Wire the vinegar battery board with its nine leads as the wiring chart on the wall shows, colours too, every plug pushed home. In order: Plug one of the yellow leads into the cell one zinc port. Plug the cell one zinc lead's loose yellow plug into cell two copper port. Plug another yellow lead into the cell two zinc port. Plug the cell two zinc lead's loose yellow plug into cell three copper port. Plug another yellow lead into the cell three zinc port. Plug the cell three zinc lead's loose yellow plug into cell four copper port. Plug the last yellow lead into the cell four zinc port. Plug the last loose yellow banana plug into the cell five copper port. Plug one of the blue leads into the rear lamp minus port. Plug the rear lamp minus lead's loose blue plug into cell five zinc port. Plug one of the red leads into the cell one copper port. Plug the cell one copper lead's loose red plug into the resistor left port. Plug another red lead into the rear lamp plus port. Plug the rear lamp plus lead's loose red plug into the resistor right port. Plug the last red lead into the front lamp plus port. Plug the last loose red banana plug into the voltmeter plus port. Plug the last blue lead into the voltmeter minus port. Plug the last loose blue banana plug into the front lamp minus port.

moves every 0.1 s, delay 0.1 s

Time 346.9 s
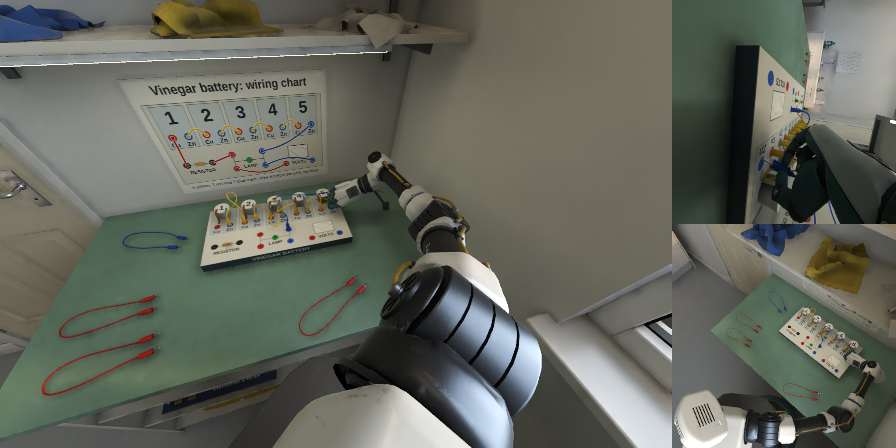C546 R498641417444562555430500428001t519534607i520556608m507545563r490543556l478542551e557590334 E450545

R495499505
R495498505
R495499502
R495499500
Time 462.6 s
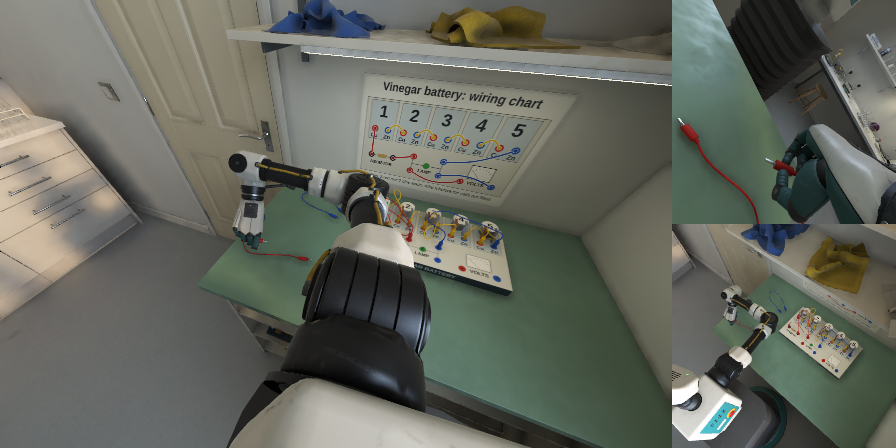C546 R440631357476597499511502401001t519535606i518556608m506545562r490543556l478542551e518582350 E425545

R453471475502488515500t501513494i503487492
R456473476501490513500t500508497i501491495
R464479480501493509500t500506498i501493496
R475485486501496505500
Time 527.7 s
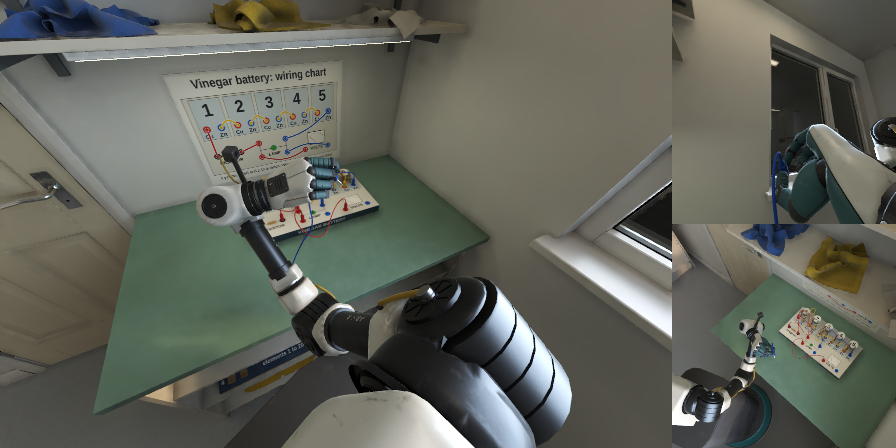C546 R501565347580532550554424464002t517534607i518557608m506545564r490542557l478542551e494622294 E455545

hold
hold
hold
hold
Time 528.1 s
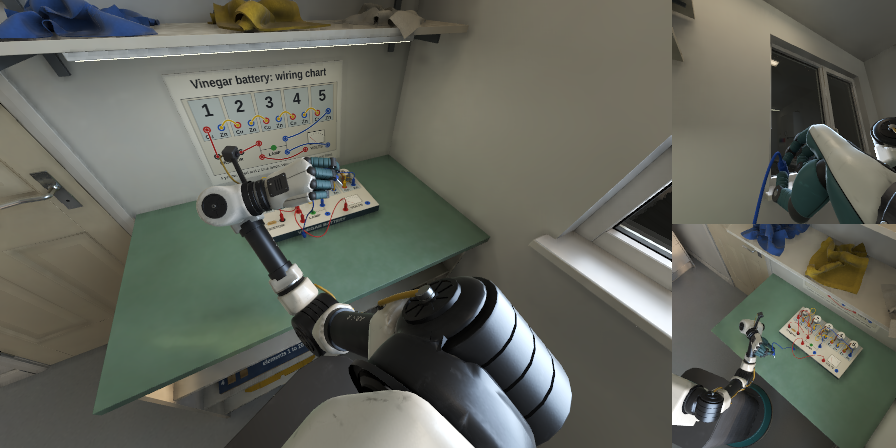C546 R501565347580532550554424464002t517534607i518557608m506545564r490542557l478542551e494622294 E455545

hold
hold
hold
hold
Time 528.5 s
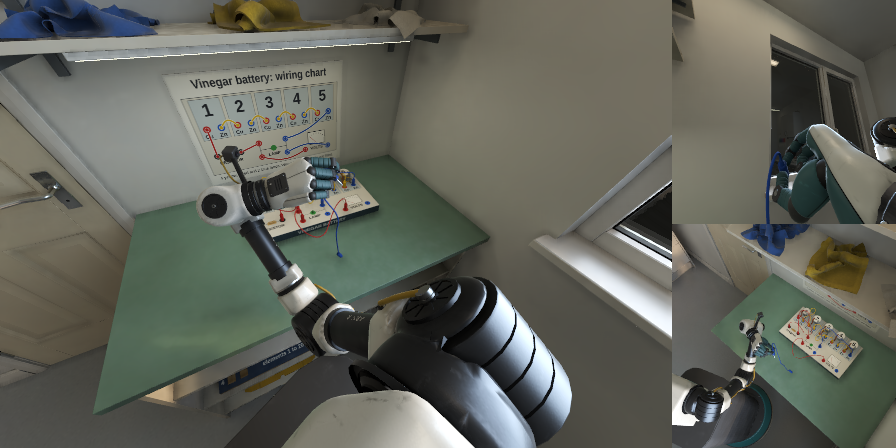C546 R501565347580532550554424464002t517534607i518557608m506545564r490542557l478542551e494622294 E455545

hold
hold
hold
hold
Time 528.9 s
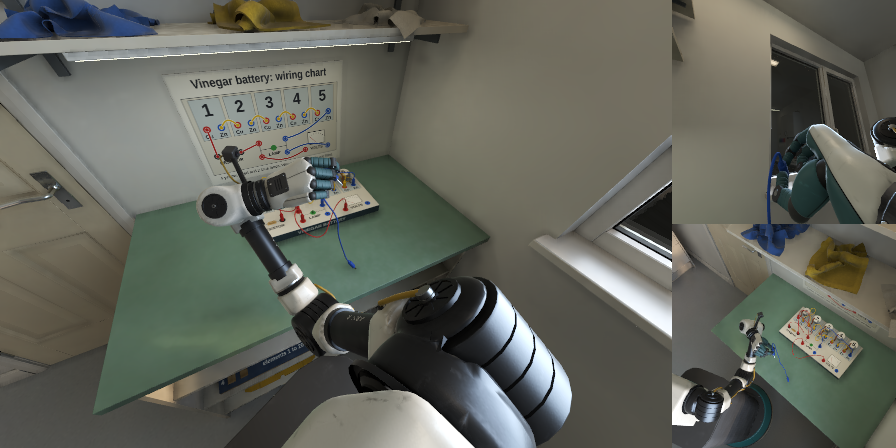C546 R501565347580532550554424464002t517534607i518557608m506545564r490542557l478542551e494622294 E455545

hold
hold
hold
hold
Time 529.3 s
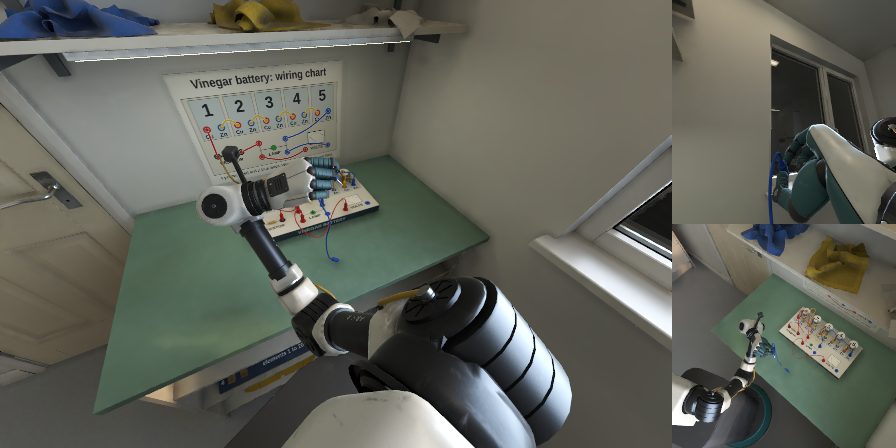C546 R501565347580532550554424464002t517534607i518557608m506545564r490542557l478542551e494622294 E455545

hold
hold
hold
hold
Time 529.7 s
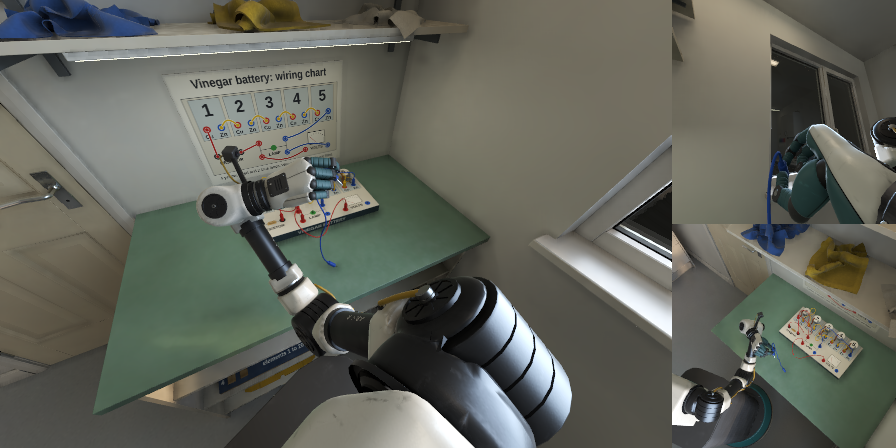C546 R501565347580532550554424464002t517534607i518557608m506545564r490542557l478542551e494622294 E455545

hold
hold
hold
hold
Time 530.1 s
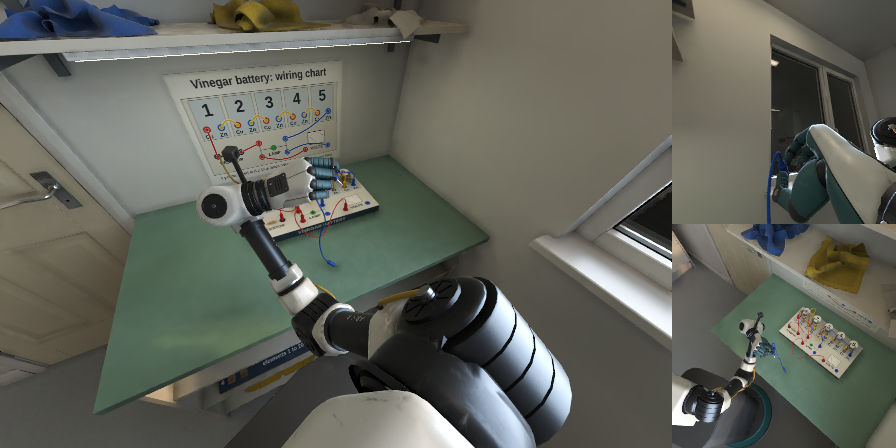C546 R501565347580532550554424464002t517534607i518557608m506545564r490542557l478542551e494622294 E455545

hold
hold
hold
R501503500500498501500
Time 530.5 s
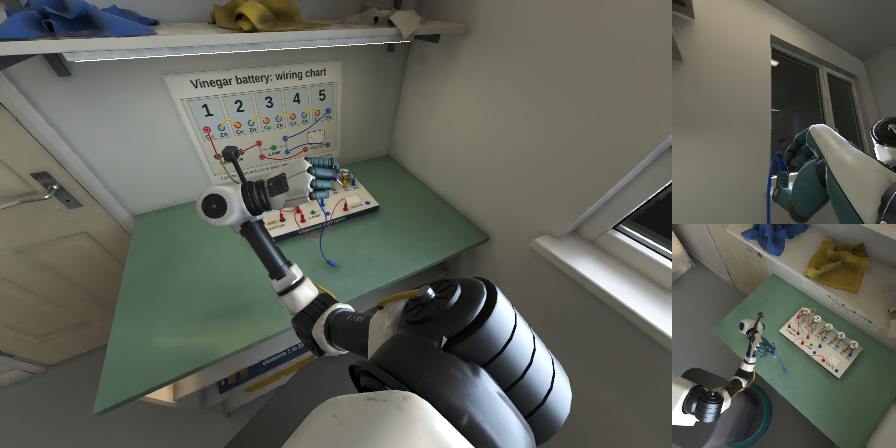C546 R501565347580532550554424464002t517534607i518557608m506545564r490542557l478542551e494622294 E455545

R502510503499496503500
R505521507498492507500
R507531512496488512500
R509538515495486515500
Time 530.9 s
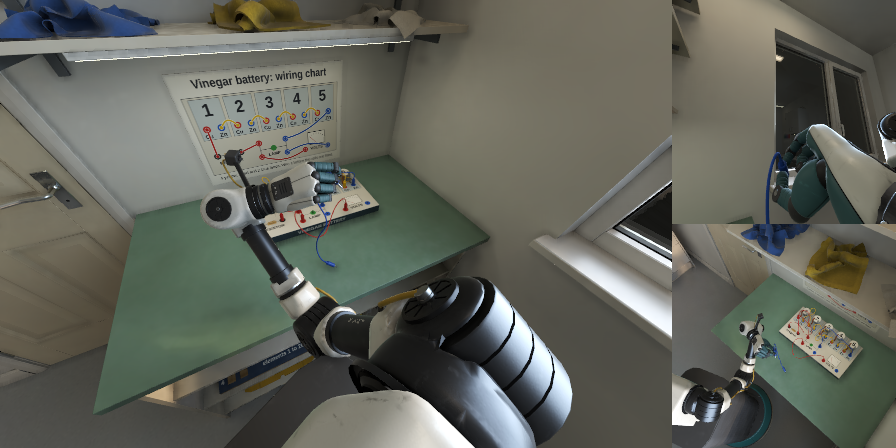C546 R502570349575537554559426468002t517534607i518557608m506545564r490542557l478542551e495624292 E455545

R510541518494485517500t501506497i501495497
R511542520494485518500t501507497i501494497r499501500
R511541522495485517500t501508496i501493496m500500499r499501499
R512539525495486514500t501509496i502492496
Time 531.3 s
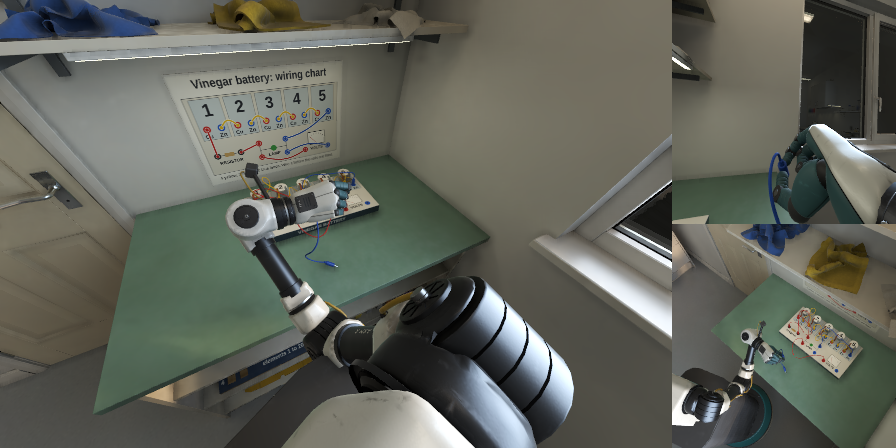C546 R505589358551557564580441489002t517534607i518557608m506545564r490542557l478542551e501628286 E455545

R514538528495486512500t501510495
R515535531495486510500i502491495
R516534533494485509500l500500499
R516531536494485507500
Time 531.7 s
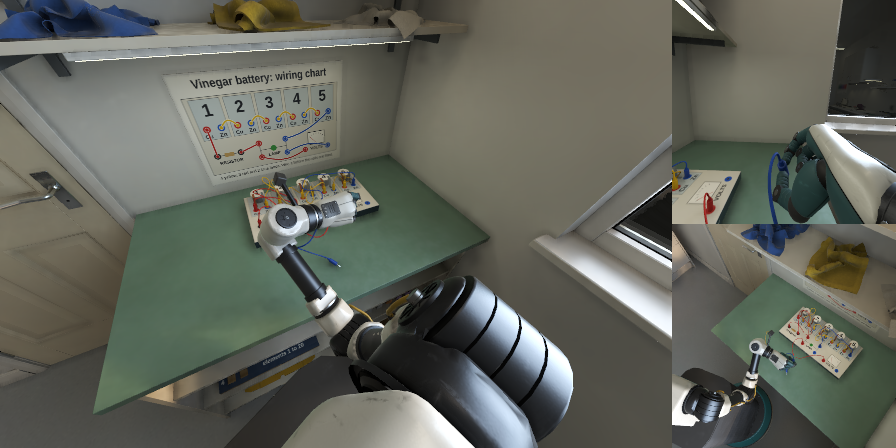C546 R510606370526569568589456510002t517534607i520557608m506545563r489543556l478542551e516632287 E455545

R515528538494484506500
R514526541494484506500
R514523543494484507500
R514519546493485508500
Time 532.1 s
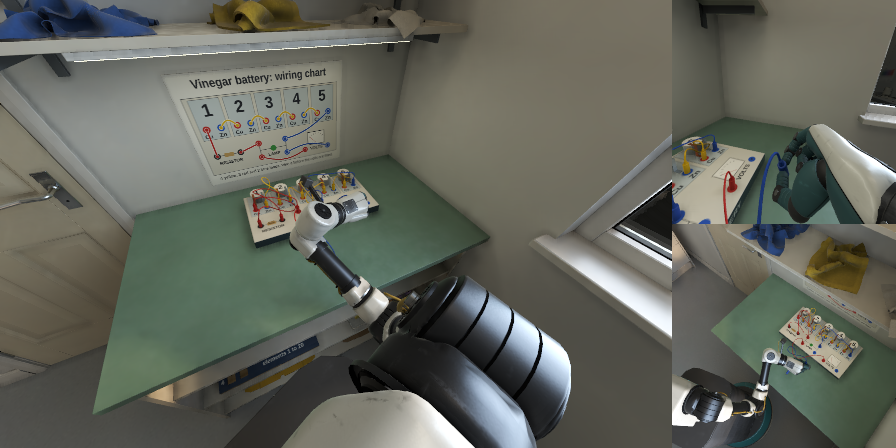C546 R515620386504576564588467534002t517534607i519557608m506545563r489543556l478542551e538630295 E455545

R515515547493486509500
R518513547492488509500
R522513546492490509500
R524515544494492510500
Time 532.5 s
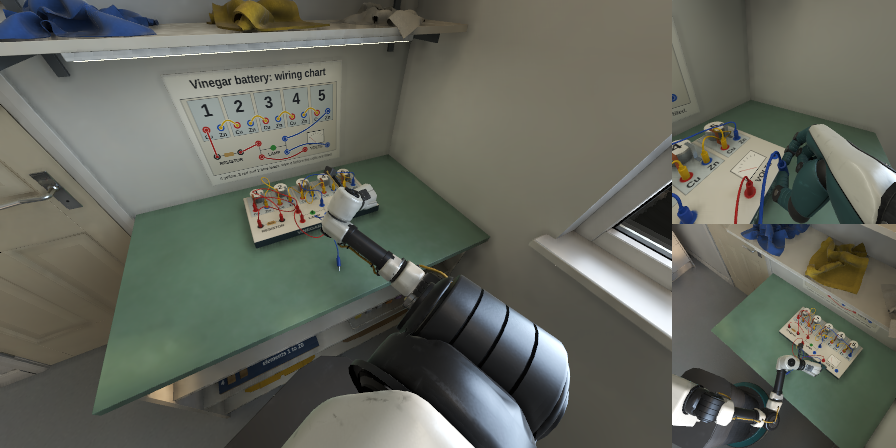C546 R520629405481582554583483554002t517534607i519557608m506545563r489543556l478542551e559617307 E455545

R524517541495493510500
R520518534497495508500
R515517526499497504500
R509514516
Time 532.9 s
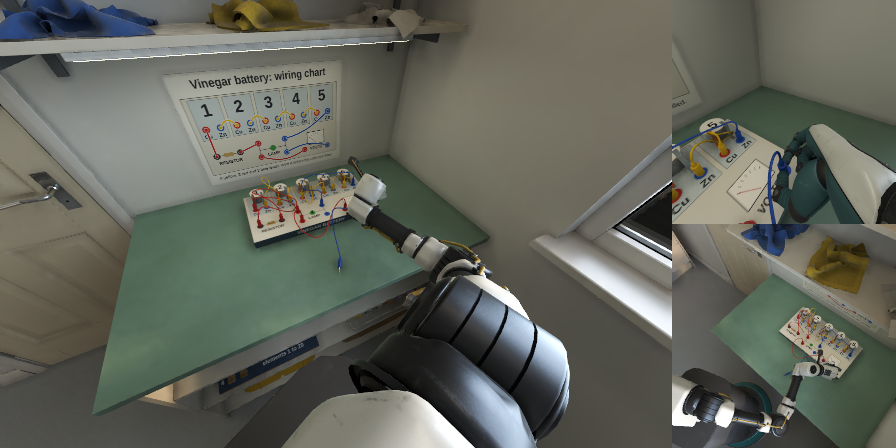C546 R529637422465583544578499563002t517534607i519557608m506545563r489543556l478542551e567606315 E455545

R506510510501499500500
R503504506t502508496i501492496l501500500
R502502503t501506497i500495497
Rt501505498i500496498
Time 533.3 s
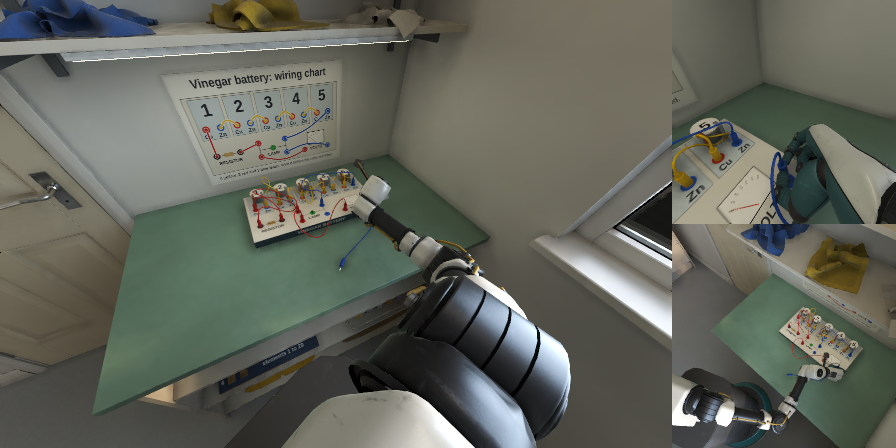C546 R532642427463582544577500564002t517534607i519557608m506545563r489543556l478542551e564607316 E455545

Rm500500501r500500501l501500501
hold
hold
R502500498
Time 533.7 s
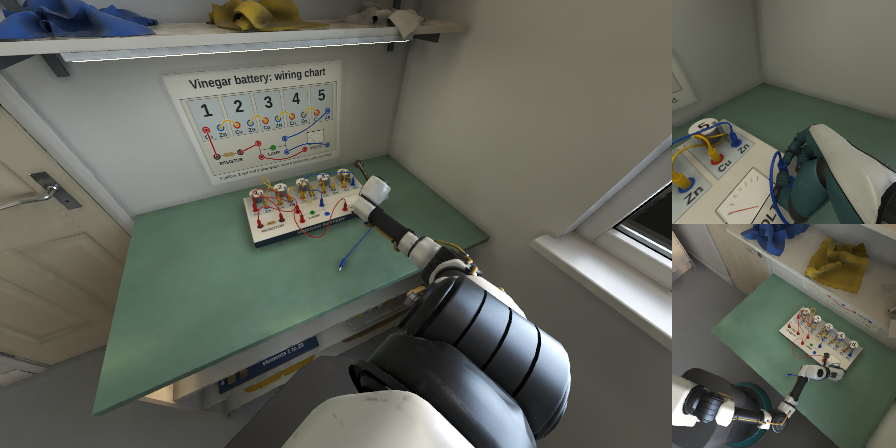C546 R532643427463582544577500564002t518534607i519557608m506545564r490543557l478542551e564608316 E455545

R504503497
R503504497
R501503498
R500502498
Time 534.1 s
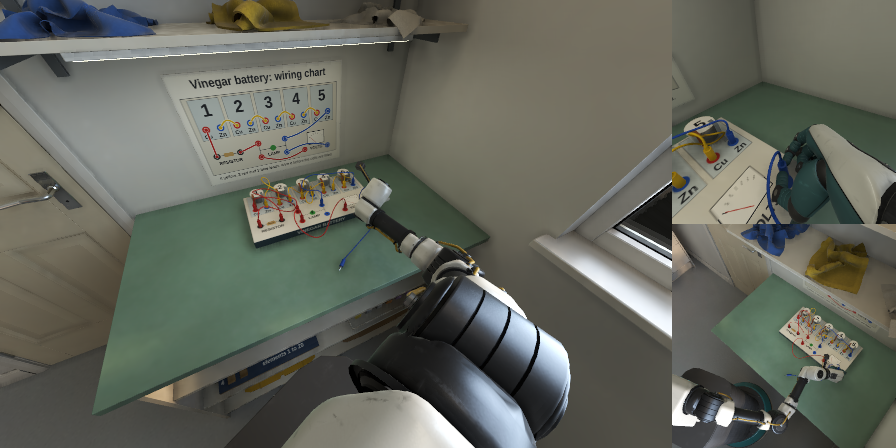C546 R533644427463582544577500564002t518534607i519557608m506545564r490543557l478542552e565608315 E455545

R500501498
hold
R500499499
hold
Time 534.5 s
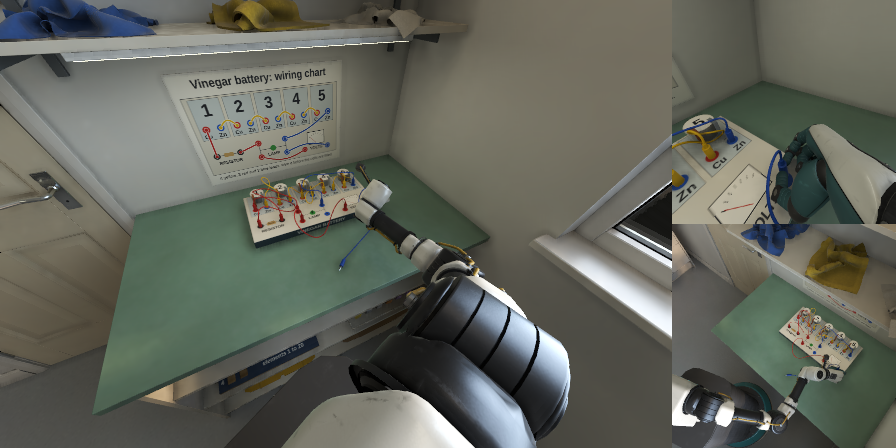C546 R533645427463582544577500564002t518534607i519557608m506545564r490543557l478542552e565608315 E455545

Ri501495498
hold
Rt500506497i501494497
Rt500507497m500500499r500500499
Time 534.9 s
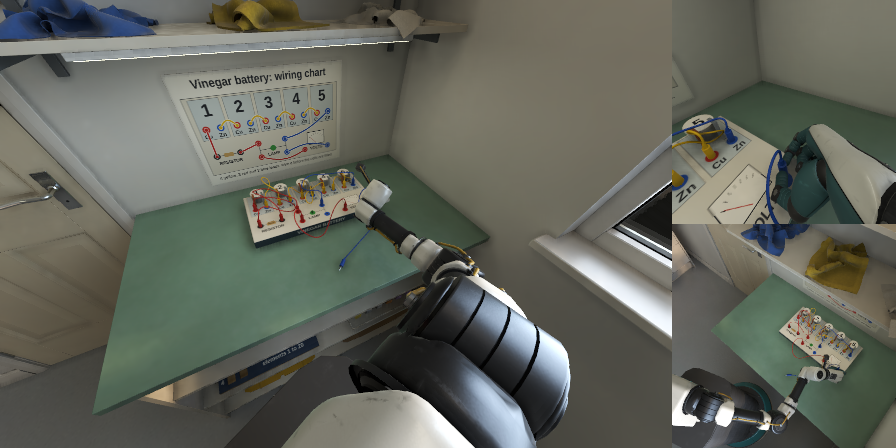C546 R533645427463582544577500564002t518534607i519557608m506545564r490543557l478542552e565608315 E455545

Rt500509496i501492496
R500499498t500510495
R501500496i501491495l500500499
R502501495
R502501495
